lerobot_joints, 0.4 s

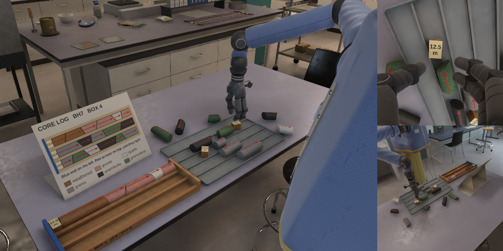R joints 103 80 -122 102 -70 -2 -30, 585 -673 103, 0 0 -100, -78 63 0, 48, tips 0 -36 177, 15 34 178, -15 34 178. Torso joints 748. Base. Camera 102 650 857, 42 -75 -51, -87 -49 0
{"j1.pos": 102.8, "j2.pos": 80.2, "j3.pos": -122.4, "j4.pos": 102.1, "j5.pos": -69.9, "j6.pos": -2.2, "j7.pos": -30.3, "grip.pos": 31, "thumb_x.pos": 0.0, "thumb_y.pos": -36.1, "thumb_z.pos": 176.9, "index_x.pos": 15.2, "index_y.pos": 34.3, "index_z.pos": 177.9, "middle_x.pos": -15.2, "middle_y.pos": 34.4, "middle_z.pos": 178.0, "t1.pos": 747.8, "forward.pos": 0.0, "left.pos": 0.0, "turn_left.pos": 0.0}

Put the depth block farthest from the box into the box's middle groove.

{"j1.pos": 100.6, "j2.pos": 80.8, "j3.pos": -122.5, "j4.pos": 99.3, "j5.pos": -67.7, "j6.pos": -2.5, "j7.pos": -32.9, "grip.pos": 32, "thumb_x.pos": 0.0, "thumb_y.pos": -36.0, "thumb_z.pos": 176.9, "index_x.pos": 15.2, "index_y.pos": 34.4, "index_z.pos": 177.8, "middle_x.pos": -15.2, "middle_y.pos": 34.6, "middle_z.pos": 177.9, "t1.pos": 747.7, "forward.pos": -0.1, "left.pos": -0.1, "turn_left.pos": 0.0}
